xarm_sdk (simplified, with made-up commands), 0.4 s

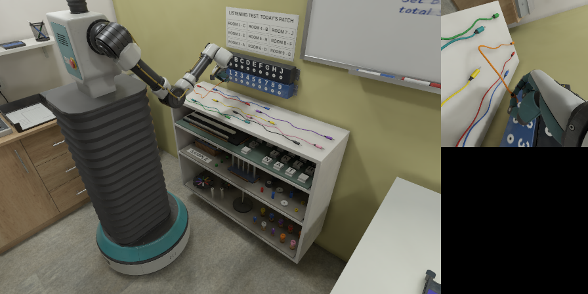R 597 -174 963, 58 -6 -81, 3 100 -5, 2, tips 18 34 107, 19 56 109, 6 45 62, -10 43 56, -22 42 51. Base. Camera -459 -1155 1549, 58 57 -58, 68 -73 -3
arm.set_servo_cartesian([596.6, -174.2, 963.4, -176.3, 35.5, -179.6])
arm.set_gripper_position(15)
arm.move_thumb(17.9, 34.1, 107.0)
arm.move_index(18.6, 56.2, 108.5)
arm.move_middle(6.5, 45.3, 62.3)
arm.move_ring(-10.0, 43.4, 55.8)
arm.move_little(-21.8, 41.9, 50.6)
base.move(0.0, 0.0, 0.0)

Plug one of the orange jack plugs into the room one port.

arm.set_servo_cartesian([602.1, -169.9, 961.6, -177.0, 35.3, -177.3])
arm.set_gripper_position(0)
arm.move_thumb(18.9, 44.1, 101.0)
arm.move_index(20.6, 46.2, 102.5)
arm.move_middle(6.5, 45.3, 63.1)
arm.move_ring(-9.8, 43.3, 55.3)
arm.move_little(-21.4, 41.9, 50.5)
